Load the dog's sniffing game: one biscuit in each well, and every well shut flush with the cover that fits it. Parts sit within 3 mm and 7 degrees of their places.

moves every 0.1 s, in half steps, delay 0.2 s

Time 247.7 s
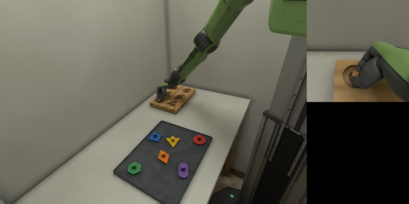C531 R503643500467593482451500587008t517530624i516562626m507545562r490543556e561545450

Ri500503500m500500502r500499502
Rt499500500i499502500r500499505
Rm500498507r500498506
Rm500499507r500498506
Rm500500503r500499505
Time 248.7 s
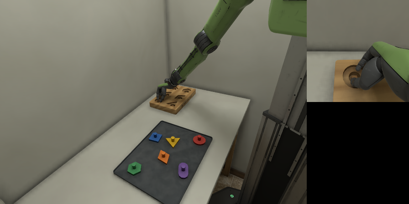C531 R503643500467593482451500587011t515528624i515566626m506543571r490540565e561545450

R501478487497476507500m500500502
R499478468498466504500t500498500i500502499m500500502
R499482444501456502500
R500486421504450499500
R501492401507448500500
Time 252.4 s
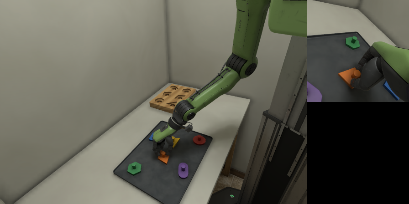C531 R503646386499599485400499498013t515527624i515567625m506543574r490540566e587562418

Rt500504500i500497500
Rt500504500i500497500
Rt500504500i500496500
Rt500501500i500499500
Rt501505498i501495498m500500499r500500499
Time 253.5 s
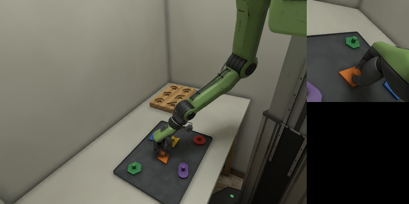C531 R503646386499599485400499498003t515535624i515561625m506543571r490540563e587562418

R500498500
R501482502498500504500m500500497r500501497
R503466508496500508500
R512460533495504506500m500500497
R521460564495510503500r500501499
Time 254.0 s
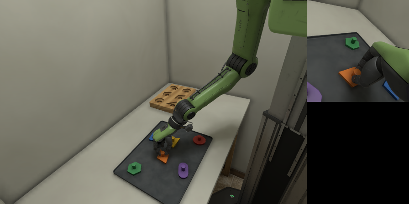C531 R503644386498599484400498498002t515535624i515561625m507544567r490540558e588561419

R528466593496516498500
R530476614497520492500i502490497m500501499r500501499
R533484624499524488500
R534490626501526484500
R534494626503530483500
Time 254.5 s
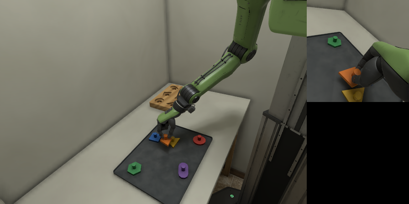C531 R509634406496598481400498509003t515535624i515561625m507544564r490542556e594552439

R534498626504534485500
R531500625504538485500
R532500627505542487500
R534500626507546490500
R534500623507550493500
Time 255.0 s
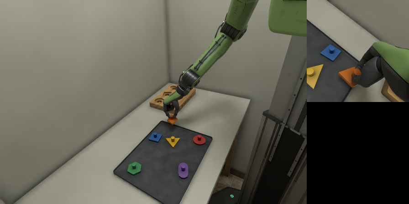C531 R519633440504598482408511538003t515535624i516561625m507545563r490542556e591534461

R533500619508552497500
R533500614509552499500
R531502608510550503500
R531502601509550506500
R528502593509550509500
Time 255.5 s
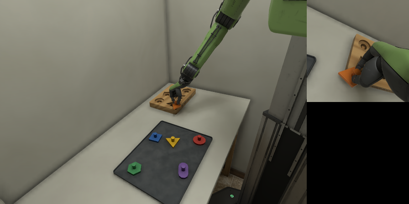C531 R529633474503599486436512576003t515535624i516561625m507545563r490542556e588524469

R527504586508548511500
R522506573508542511500
R518506556507534510500
R510508537506526508500
R506508523503518505500
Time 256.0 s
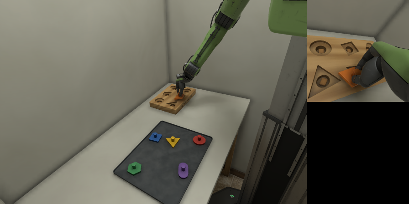C531 R536634499490599495475502597003t515535624i516561625m507545563r490542556e587525468

hold
hold
R497498500500500500500
hold
R500500500
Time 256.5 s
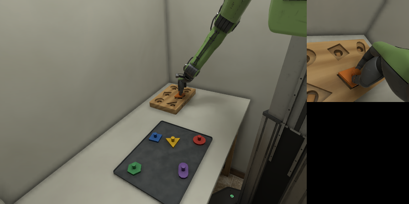C531 R538636505486599499489499599003t515535624i516561625m507545563r490542556e587528466

R502500499500502500500
R502502496501506502500
R500504497
R499508498
R500508500
R502508499499500498500
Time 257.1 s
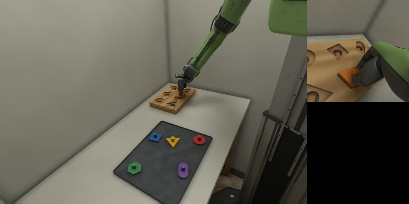C531 R538636505485599500491499600003t515535624i516561625m507545563r490542556e586529466

R502510499
R500512500
R500512500
R500510500
hold
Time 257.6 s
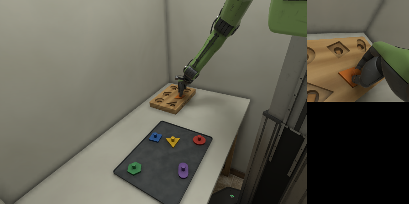C531 R538639504485599499491499600003t515535624i516561625m507545563r490542556e586532464

hold
Rt501507498i501493498r500501500
Rt500503499i500498499
Rt500499500i500501500r500499500
Rt500498500i500502500r500499500
Rt500497500i500503500
Rt500496500i500504500
Rt500495500i500503500m500500502r500500502
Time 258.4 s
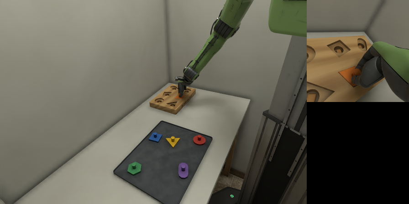C531 R538640505486599499492500600006t515533624i516563625m507545563r490542556e585533463

Rt500495500m500499505r500499505
R500488500502496499500i499501500m500498507r500499505
R499476498502490496500m500499507r500499506
R500466486504486492500m499500505r500499505
R503460466506484488500
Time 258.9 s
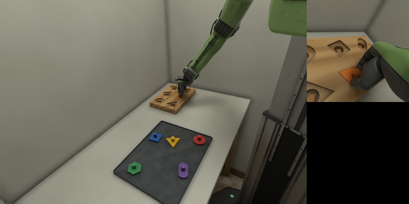C531 R538640505486599499490499600013t515527624i516567625m507543568r490541560e586532463

R507466434506492488500m500500502r500500502
R509476400505506489500
R513484380504516492500m500501501
R515492373501522492500
R514498372499528491500
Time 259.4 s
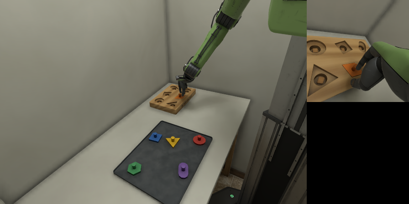C531 R540630488496600504485496599014t515527624i515567625m507543574r490540566e590526467

R513502370496532491500
R513502370493534490500
R513502370492536489500
R514504372491536484500
R512508373492534481500
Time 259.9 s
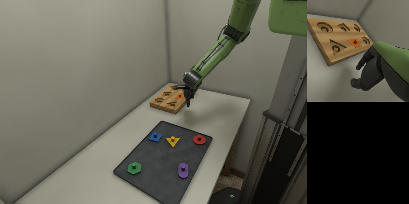C531 R543629456504600501510498599014t515526624i515567625m506544574r490540566e595540454

R512514376490534480500
R511520379492532479500
R509528393492528479500
R507536414494524482500
R505538442498516487500
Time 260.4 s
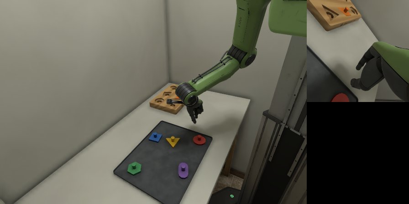C531 R547632422520597489542502591014t515526624i515567625m506544574r490540566e591558428

R503532470500510493500
R503520488500506497500
R502508496
hold
hold
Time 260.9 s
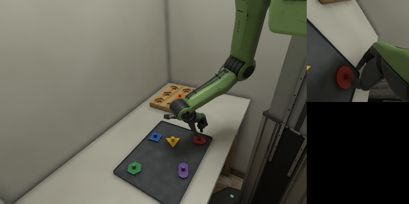C531 R548640408528595484554498584014t515526624i515567625m506544574r490540566e584563415

R498510501
R498522501498500501500
R498522501
R501518502
R500514500
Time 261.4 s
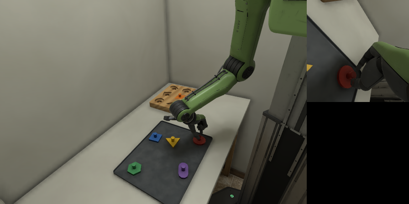C531 R548642408528595484554499584014t515526624i515567625m506544574r490540566e583563414

R500508500
hold
R500500500500500503500
Rt500503500i500498500
R500500500500500500500t500504500i500497500
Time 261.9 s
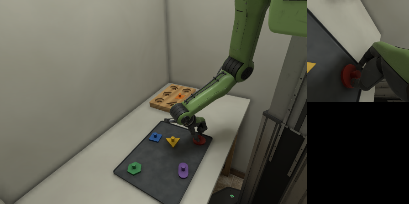C531 R548646408528595483554499584014t515526624i515567625m506544574r490540566e582563413

hold
Rt500503500i500497500
Rt500503500i500497500
Rt500503500i500497500
Rt500503500i500496500
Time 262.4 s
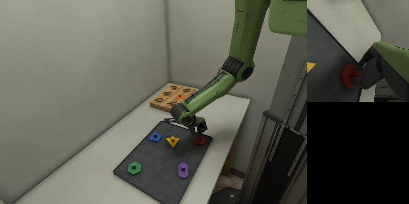C531 R548646408527595483554500584008t515531624i515564625m506544574r490540566e582563413

Rt500503500
Rt500500499i500499500
Rt501504499i501496499m500500499r500500499
Rt501508497i502492497m500500497r500500497
Rt501511497i502490497
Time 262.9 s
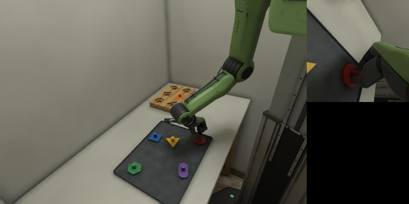C531 R548646408527595483554500584005t515533624i515562625m506544574r490540566e582563413

Ri501491497m500500497r500500497
Rm500500497r500500497
Rm500500497
Rm500500497r500500497
hold
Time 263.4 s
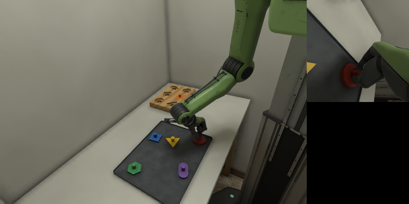C531 R548646408527595483554500584003t516534624i516561625m506544569r490540561e582563413

R500498500i501491497m500500497r500501497
R500482500500498497500
R496466505501494494500m500500497
R485458528499484496500r500501499
R471458555497474500500
R459466584497464502500
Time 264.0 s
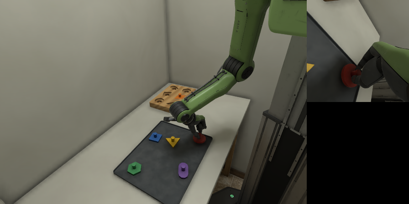C531 R547641409530594484552499586003t515534624i516561625m506544564r490541557e583563416

R447476602498456504500
R442484611498452504500m500501499r499501499
R442490611500450503500
R444494611501450502500
R444496611501448502500
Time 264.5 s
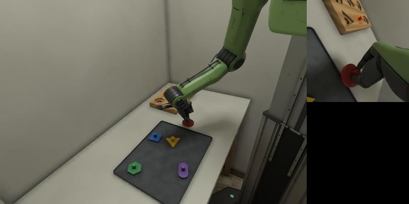C531 R536634432532595492520502598003t515534624i516561625m507545563r490543556e580558431

R444498611502448499500
R446498610503450498500
R445498608503450498500
R445498608503450498500
R446500607504452499500
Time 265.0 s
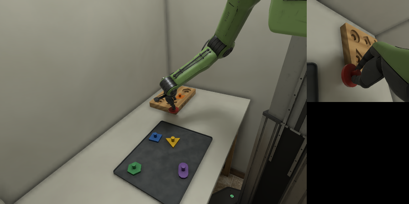C531 R521634463533594508472501596004t515534624i516561625m507545563r489543555e574548447

R447502604503454500500
R457504587501464504500
R467506568500474507500
R479506547499484506500
R488504528499492506500
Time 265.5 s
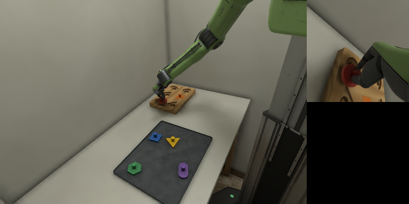C531 R506635493526594524433499574004t515534624i516561625m507545563r489543555e565541455

R494502512
R498498504500500503500
hold
hold
R502500499
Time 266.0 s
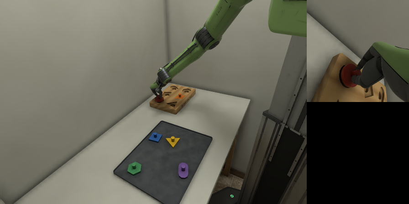C531 R503636498521595525429497570004t515534624i516561625m507545563r489543555e564541455

hold
hold
R502500499
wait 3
R499502498
R499502498498498501500
R499504498
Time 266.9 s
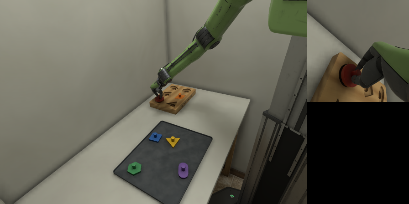C531 R503636498521595525429497570004t515534624i516561625m507545563r489543555e564541455

R500504500498500501500
R500506500
R500508500
R500510500
R499512498497500500500
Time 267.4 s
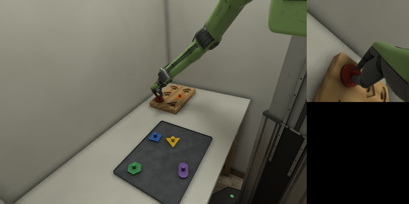C531 R503638498520595523429498570004t515534624i516561625m507545563r489543555e563542454

R500512500
R502510499t501507498i502488496
R500504500
hold
hold
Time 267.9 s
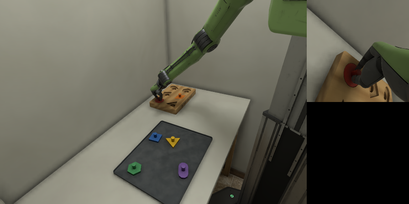C531 R503641498521595522429499570003t515535624i516561625m507545563r489543555e561544451

Rt500506498i501492498
Rt500502499i500497499
R502500499t500499500i500501500
Rt500498500i500502500
R501500502t500497500i500503500
Rt500497500i500503500
Rt500496500m500500502r500499502
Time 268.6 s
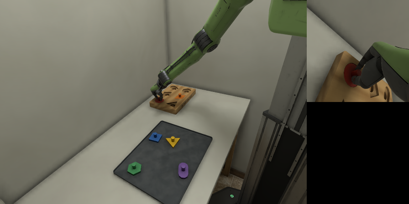C531 R503641498521595522429499570006t515533624i515563625m507545563r489543555e561544451

R499494498502498499500t500496500i500502500m500499505r500499505
R499484498505494497500t500496501m500500506
R498470494509486491500m500499507r501499505
R496456483512478486500i499501501r501499505
R490454455509472489500m500499504r500499504
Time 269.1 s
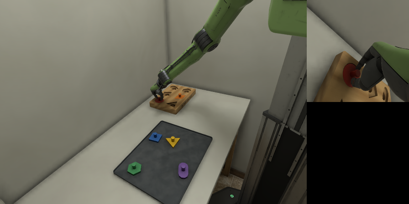C531 R503639498521595524427499569013t515528624i515566625m507544567r489542560e562543453

R481464412500466493500m500500502r500499503
R477478381492464496500m500500502
R472488368486466500500
R472494368483470504500
R472498368480472507500
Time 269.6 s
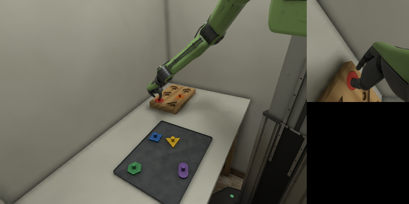C531 R499629481521592533411503546015t515526624i515568626m507543573r490540565e570538459

R472500368480476510500
R473500369480478510500
R473500369480480510500
R473500369478482511500
R473502369478482511500
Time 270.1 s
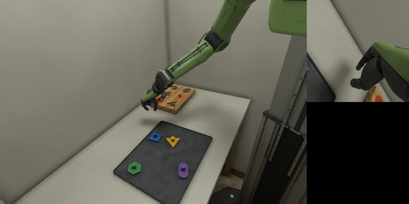C531 R490628445508598520402503521015t515526625i515568626m507543574r490540566e573545451

R473504369480484510500
R471504371480484510500
R471508371481486508500
R473514369483488507500
R472520372483488504500
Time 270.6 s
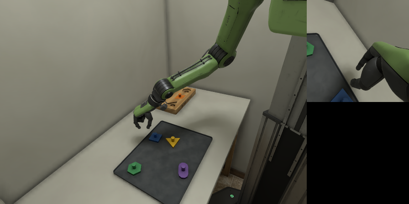C531 R481628409496600502400496505015t515526625i515568626m507543574r490540566e573557433

R473528384488490501500
R477536403490492497500
R484538430495494493500
R493536463500498493500
R498528487501500494500
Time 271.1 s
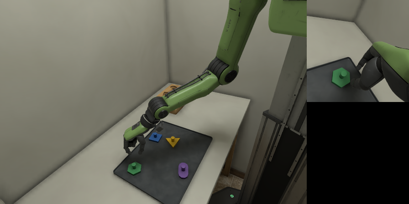C531 R474634377495599489400494496015t515526625i515568626m507543574r490540566e566564409

R500514497
hold
hold
R496510505499502498500
R493520507499504498500
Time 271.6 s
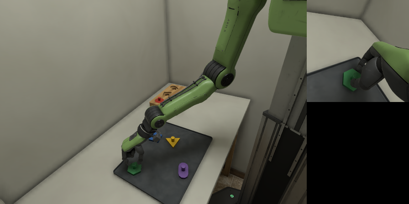C531 R473640372499599488400498494015t515526625i515568626m507543574r490540566e561564403

R495522506
R498518504499502498500
R498512501
R499508498
hold
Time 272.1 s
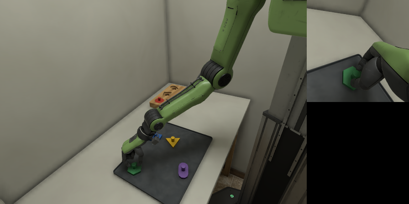C531 R472645373500599488400499497015t515526625i515568626m507543574r490540566e558563402

hold
Rt501505500i501493500
Rt500506500
Ri501492500
Rt500505500i501492500
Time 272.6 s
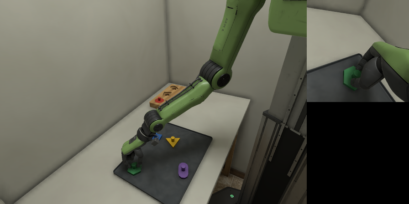C531 R472646373500599487400499497010t515529625i515564626m507543574r490540566e557563401

Rt500505500i501493500
Rt501504499i501495498
Rt501508497i501491496m500500498r500500498
Rt501513496i502487495m500500497r500500497
R500500500t501512496i502488496m500500497r500500497
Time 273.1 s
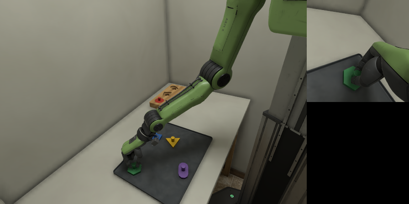C531 R472646373500599488400499497004t515532625i516558626m507543573r490540565e557563401

Rm500500497r500500497
Rm500500497r500500497
Rm500500497r500500497
hold
R500498500m500500497r500501497
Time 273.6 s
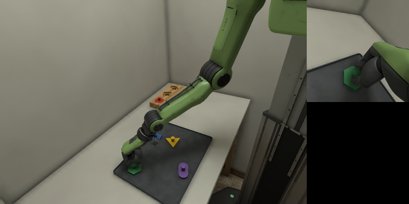C531 R472646373500599487400499497004t515532624i516558626m507544569r490540560e557563401

R502486499498500504500
R504472502497498510500m500500497r500501498
R509454513494500516500
R517440527491502521500m500501498r500501499
R535440559491504521500
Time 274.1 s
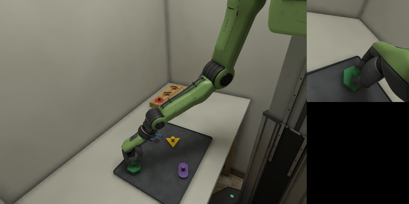C531 R472641373495599486400494496004t515532624i516558626m507544565r490541557e560564403

R550448590490506520500
R557462607490506514500
R559472613493504507500
R560480615
R559486613499500496500
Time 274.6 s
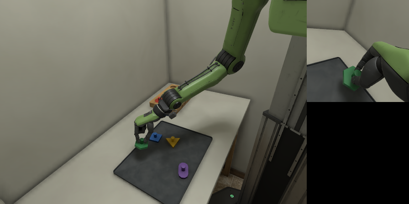C531 R485627397478595478403478502004t515532624i516558626m507545563r490542556e582557432

R557490614500500490500
R556494615501500487500
R556498615501502484500
R556500612503504480500
R556500612504508478500
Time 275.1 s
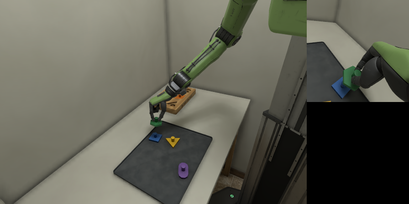C531 R499624426485596477401485502004t515532624i516558626m507545563r490542556e586541456

R557500614503512476500
R557500614503516476500
R557500614503520476500
R557502614502526479500
R557502614503532480500
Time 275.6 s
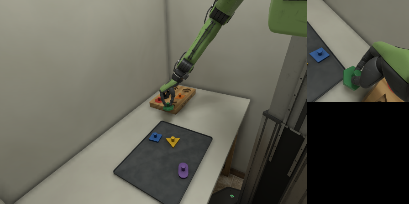C531 R516625457503598480401506513004t515532624i516558626m507545563r490542556e582519472

R557502614504538482500
R558502611505544487500
R555504608504548492500
R553506602505550497500
R550508594507550500500
